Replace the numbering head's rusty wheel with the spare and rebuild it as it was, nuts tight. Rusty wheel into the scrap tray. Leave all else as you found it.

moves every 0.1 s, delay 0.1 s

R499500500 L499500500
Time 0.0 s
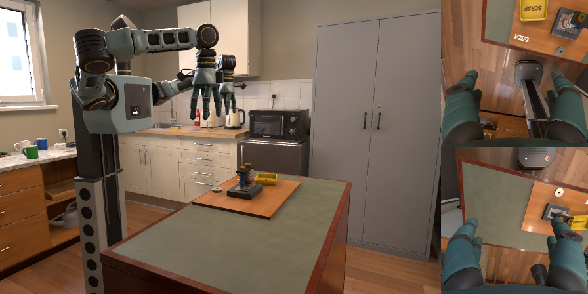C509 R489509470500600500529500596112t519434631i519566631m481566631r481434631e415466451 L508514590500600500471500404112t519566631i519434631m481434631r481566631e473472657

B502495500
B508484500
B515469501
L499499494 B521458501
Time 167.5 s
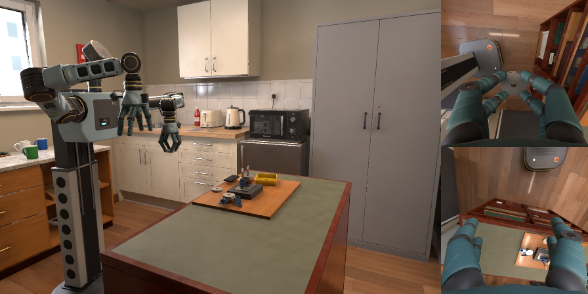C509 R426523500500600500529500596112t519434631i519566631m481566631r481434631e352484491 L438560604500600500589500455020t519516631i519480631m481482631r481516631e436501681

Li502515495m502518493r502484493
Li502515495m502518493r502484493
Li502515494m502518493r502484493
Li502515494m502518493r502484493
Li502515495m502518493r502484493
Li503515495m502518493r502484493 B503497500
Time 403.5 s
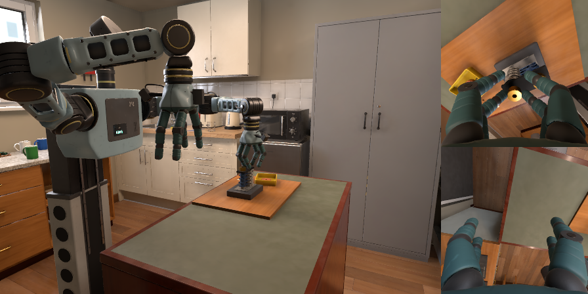C509 R477523403500600500528500596112t519434631i519566631m481566631r481434631e402484394 L529561523500600501417500445030t518523631i519477631m481481630r481520630e486505586

L504500510500437500500m500497500r500503501
L504500511500432500500m500497500r500503501
L501500512500430499500m500498501
L499499512500430499500
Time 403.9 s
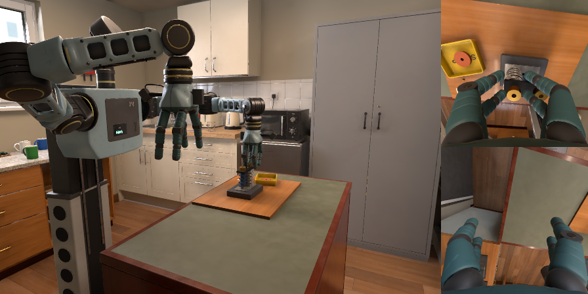C509 R477523403500600500528500596112t519434631i519566631m481566631r481434631e402484394 L531562525499600500469500405031t518523631i519477631m481478630r481522631e485506587

L497499512500430500500m500499501e497498509
L495499511500430500500e497498509
L493499510500429500500e497498509
L491500508500429500500e496498510
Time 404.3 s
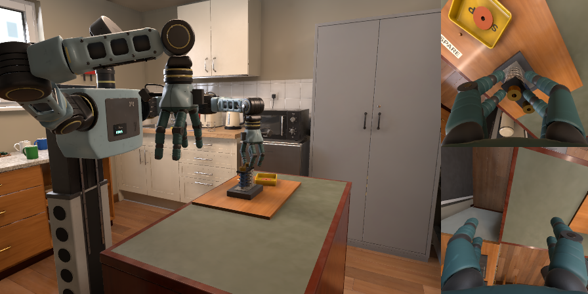C509 R477523403500600500528500596112t519434631i519566631m481566631r481434631e402484394 L530561530500600500557500418031t518523631i519477631m481477631r481523631e484505592

L489500507500429500500
L488500504500430500500
L488499502500430501500
L488499500500430501500
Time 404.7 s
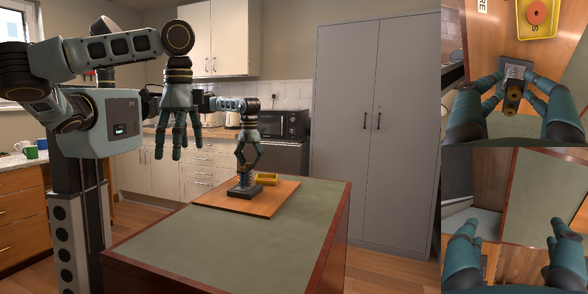C509 R477523403500600500528500596112t519434631i519566631m481566631r481434631e402484394 L528562532500600500597500476031t518523631i519477631m481477631r481523631e483505595

L489499498500430501500
L489500496500429500500
L490500493500429500500
L492500492500429500500e501497496
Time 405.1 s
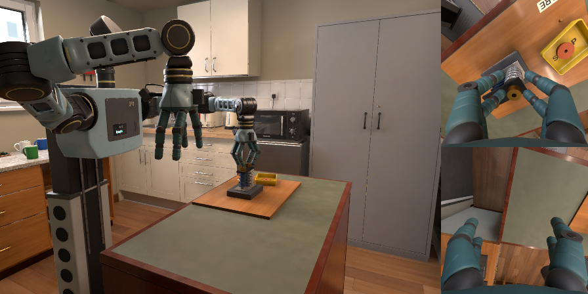C509 R477523403500600500528500596112t519434631i519566631m481566631r481434631e402484394 L524561531500600500584500555031t518523631i519477631m481477631r481523631e483505596

L494499493500442500500
L497499496500464500500
hold
hold
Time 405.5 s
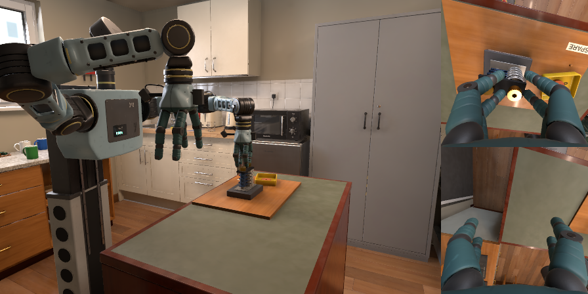C509 R477523403500600500528500596112t519434631i519566631m481566631r481434631e402485394 L522561528500600500529500596031t518523631i519477631m481477631r481523631e483504595

hold
hold
Lt500488500i500512500m500512500r500489500
L498500500500501500500
L499500501500502500500t500489500i500511500m500511500r500489500
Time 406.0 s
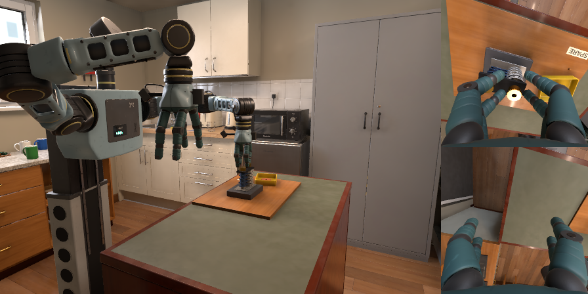C509 R477523403500600500528500596112t519434631i519566631m481566631r481434631e402484394 L522561528500600500525500597022t518518631i519481631m481481631r481520631e483504595

L499499501500504500500t500497498i500507497m500508497r500492497
L500500503500512500500t500492495i500516491m500521490r500479490
L500500504500522500500t500485489i500526482m500533480r500467480
L502500506499540500500t500484490i500526482m500535478r500465478
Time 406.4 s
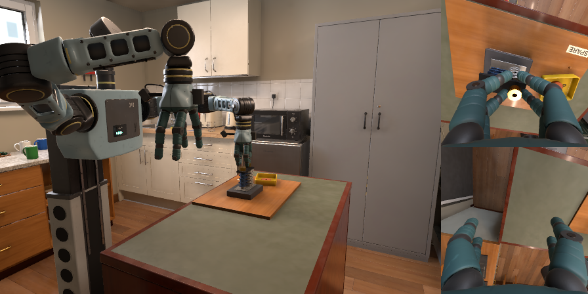C509 R477523403500600500528500596112t519434631i519566631m481566631r481434631e402485394 L522561528500600500530500595003t518511629i519491629m481483632r481518632e483504595

L504499508499555500500t500489494i500516489m500531481r500469482
L507499508500566500500t500496498i500506496m500523488r500477488
L508499507500570500500t500503501i500497501m500513494r500486494
L509499505500572500500t500510503i500488504m500504498r500497498e501499497
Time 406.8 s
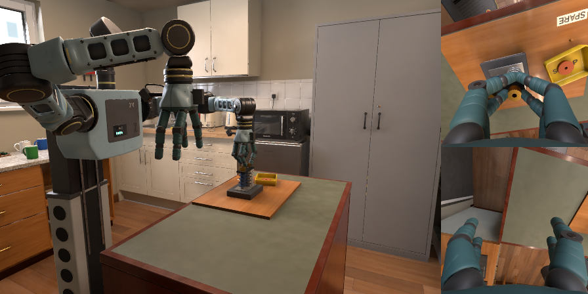C509 R477523403500600500528500596112t519434631i519566631m481566631r481434631e402485394 L523562531500600499576501565000t518508627i519497625m481484631r481517631e482505596

L510499503500572499500i500488505m500503499r500497499e502498495
L510499500500572499500t500503502i500496502m500509497r500491497
L510499498500571499500t500489496i500514493m500524489r500476490
L509499496500571500500t500479490i500529482m500535479r500465480
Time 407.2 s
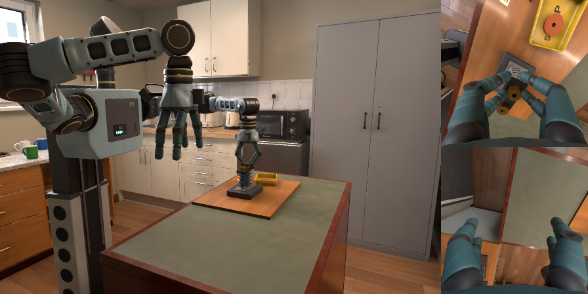C509 R477523403500600500528500596112t519434631i519566631m481566631r481434631e402484394 L527562532499600500599501487013t518516629i519487629m481482631r481518631e483505595

L508499494500571500500m500535479r500465479
L506499492499572500500t500491495i500514491m500532482r500469483
L505499491499572500500t500497498i500505497m500523489r500478489
L502499490499572500500t500504502i500496502m500514495r500487495
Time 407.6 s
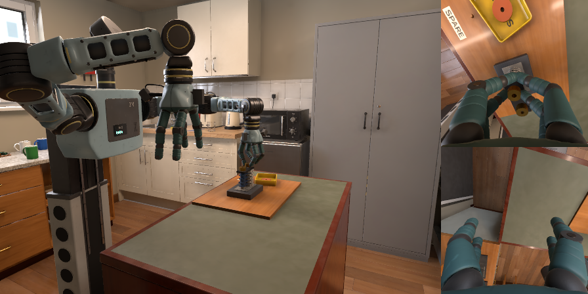C509 R477523403500600500528500596112t519434631i519566631m481566631r481434631e402484394 L531562529499600500548501412000t518508626i519497624m481483631r481516630e485506590

L500499489500571499500t500510504i500487505m500504499r500497499
L498499489500571499500i500486505m500503499r500498499e502498491
L496499490499571499500t500503501i500495502m500510497r500491497e502498493
L493499491499572500500t500489495i500514493m500524489r500477490e502498494
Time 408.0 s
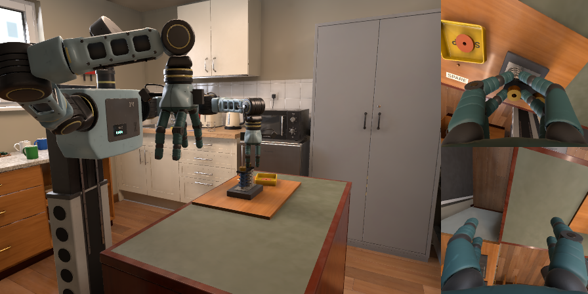C509 R477523403500600500528500596112t519434631i519566631m481566631r481434631e402484394 L531562526500600501477501403011t518515630i519489628m481482631r481517631e485506587

L492500493500568500500t500479489i500529483m500536479r500466480
L493500495500548500500r500466479
L496499498500526500500t500491495i500514491m500532482r500469482
Lt501498499i500505497m500523489r500478489
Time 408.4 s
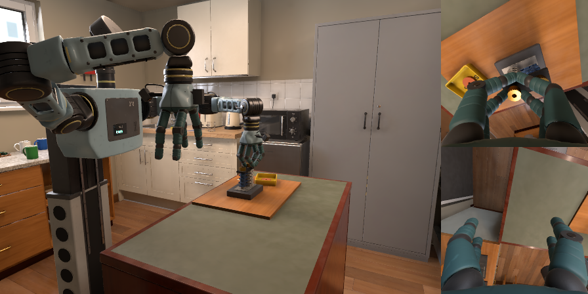C509 R477523403500600500528500596112t519434631i519566631m481566631r481434631e402484394 L529562523500600501416501446000t518507626i519497624m481483631r481516630e486505587

Lt501504502i500496502m500514494r500487495
Lt500510504i500487505m500504498r500497499
Lt500510504i500486505m500503499r500497499
Lt500502501i500496502m500511496r500489496
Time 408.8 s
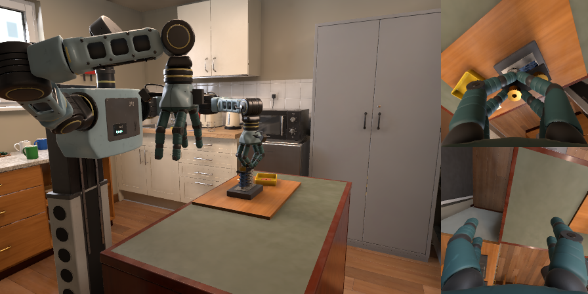C509 R477523403500600500528500596112t519434631i519566631m481566631r481434631e402484394 L529562523500600500412500453002t519511628i519494626m481483631r481517631e486505587

Lt500488495i500515493m500525489r500475489
Lt500479489i500529483m500535480r500465480
L499499500500499500500t500485492i500522487m500530483r500470483
L499499501500498500500t500502500i500500499m500515493r500484493
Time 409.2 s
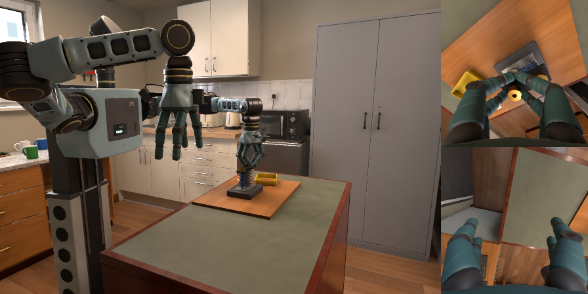C509 R477523403500600500528500596112t519434631i519566631m481566631r481434631e402484394 L529562523500600500412500453000t519508626i519497624m481484631r481517630e486505587

L500499501500490500500t500514505i500483506m500498500r500501500
L502499503500478500500t500518505i500477507m500493501r500507501
L504499505500462500500t500514504i500480506m500493501r500507501
L505500507500447500500m500494501r500507501
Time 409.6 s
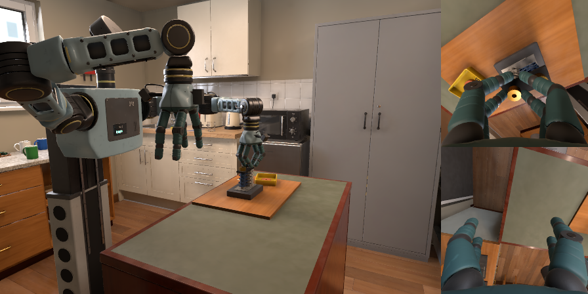C509 R477523403500600500528500596112t519434631i519566631m481566631r481434631e402484394 L529562523500600500417500444015t519518630i519487628m481481631r481519631e486505586

L504500510500436500500i500496501m500497500r500503500
L503500511500431500500m500499500
L501499512500430500500t500499500
L499499512500430500500m500501500r500499500
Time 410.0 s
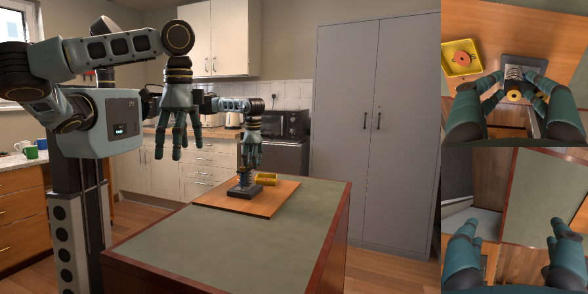C509 R477523403500600500528500596112t519434631i519566631m481566631r481434631e402484394 L531562526500600500470500404033t519525631i519476631m481476631r481524631e485506587

L496499512500430500500i500501500e497497509
L494500511500429500500
L492499510500429500500
L491500508500429500500
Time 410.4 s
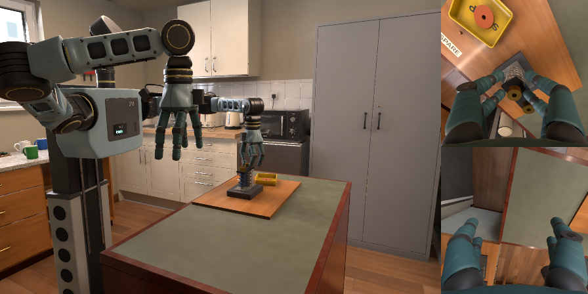C509 R477523403500600500528500596112t519434631i519566631m481566631r481434631e402484394 L530562529500600500550500413032t519524631i519476631m481477631r481523631e484505591

L490499506500430500500
L489500504500430500500
L488500502500430501500
L488500500500430501500
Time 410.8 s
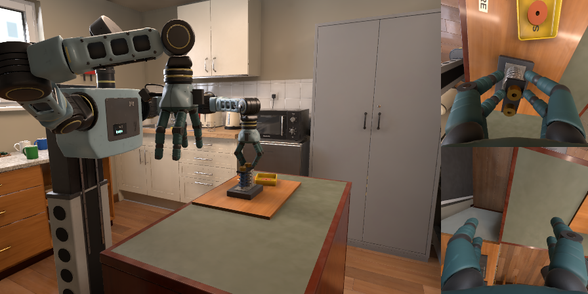C509 R477523403500600500528500596112t519434631i519566631m481566631r481434631e402484394 L527562532500600499598500478031t519524631i519476631m481477631r481523631e483505595

L488499498500430501500e500497500
L489499496500429500500e501496498
L490499493500429500500e501496497
L492500492500429500500
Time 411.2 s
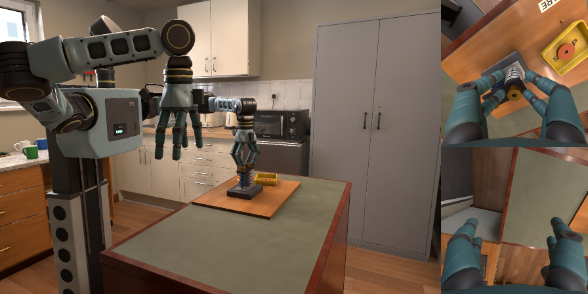C509 R477523403500600500528500596112t519434631i519566631m481566631r481434631e402484394 L523562531500600500576500565031t519524631i519476631m481477631r481523631e482504596

L494500493500444501500
L497499496500466501500
hold
hold
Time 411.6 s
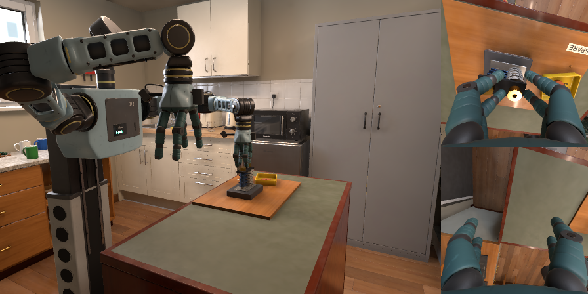C509 R477523403500600500528500596112t519434631i519566631m481566631r481434631e402484394 L522562528500600500527500596031t519524631i519476631m481477631r481523631e483504595

hold
Lt500499500i500501500m500502500r500499500
L499500501t500488500i500512500m500513500r500488500
L499500501500501499500
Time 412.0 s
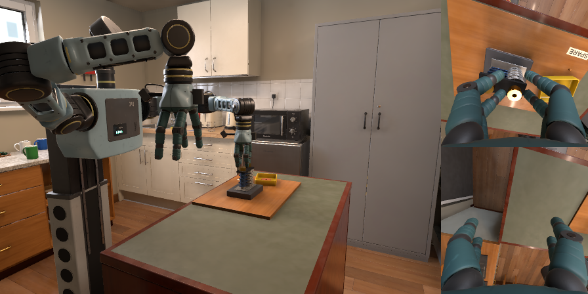C509 R477523403500600500528500596112t519434631i519566631m481566631r481434631e402484394 L522562528500600500525500597027t519521631i519478631m481479631r481521631e483504595

L499500501500502499500t500489500i500511500m500506500r500489500
L499500502500505500500i500505500m500501499r500500499
L500501503500512500500t500498499i500503499m500509497r500492497
L501501504500522500500t500492495i500513493m500521491r500480491
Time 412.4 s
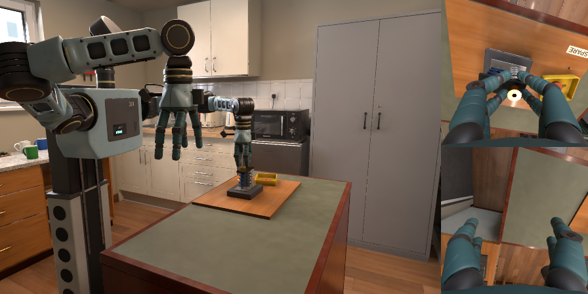C509 R477523403500600500528500596112t519434631i519566631m481566631r481434631e402484394 L522561528500600500529500596007t519511631i519488631m481482632r481518632e483504595

L502500506500539500500t500485491i500525485m500533483r500468484
L504500508500555500500t500481488i500530479m500540475r500461476
L507499508500566500500t500486493i500522486m500536479r500464480
L509499507500570500500t500493497i500512493m500528486r500473487
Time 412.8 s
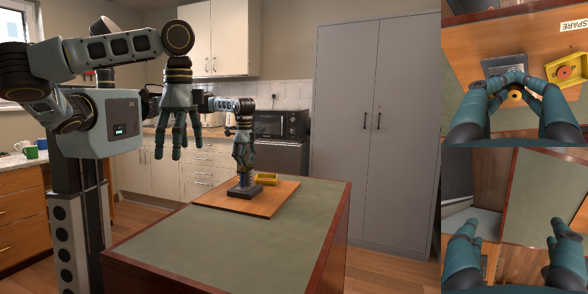C509 R477523403500600500528500596112t519434631i519566631m481566631r481434631e402484394 L523562530500600500569500572000t519506627i519496627m481484632r481517631e483505596

L510499505500572500500t500501500i500503498m500519492r500482493
L510500503500572500500t500506502i500493502m500509497r500492497e502497494
L510500500500572500500t500507502i500492502m500508497r500493497e503498492
L510500498500571500500t500505502i500493502m500509497r500493498e503499491
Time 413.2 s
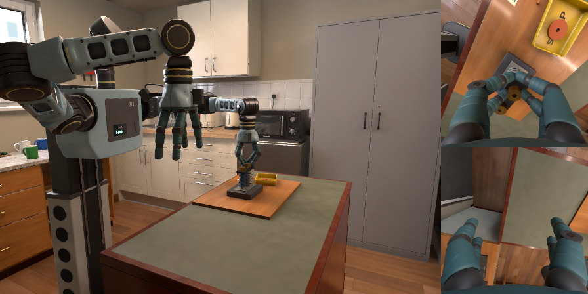C509 R477523403500600500528500596112t519434631i519566631m481566631r481434631e402484394 L527562532499600500600501497000t519509629i519493628m481483632r481517632e483505595

L509500496500571499500t500494498i500509496m500522491r500479492e505501488
L508500494500571499500t500483491i500524486m500534481r500466482
L506499492500572499500t500479488i500529481m500540475r500461476
L505499490500572500500t500487492i500519487m500536478r500464479
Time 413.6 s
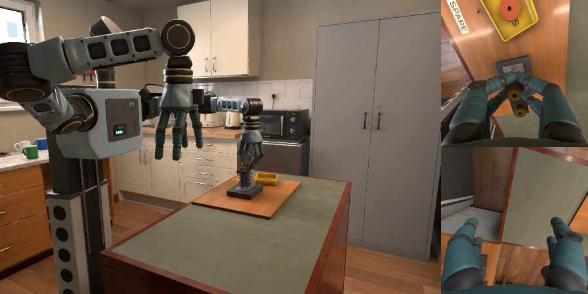C509 R477523403500600500528500596112t519434631i519566631m481566631r481434631e402484394 L530562530500600501565501424000t519507627i519496626m481484632r481517631e484505592

L502499489499572500500t500494497i500510495m500528486r500473487
L500499489499571500500t500501500i500501500m500519492r500482493
L497499489499571500500t500507503i500491504m500509497r500492498
L495500490500571500500t500507503i500490504r500493498
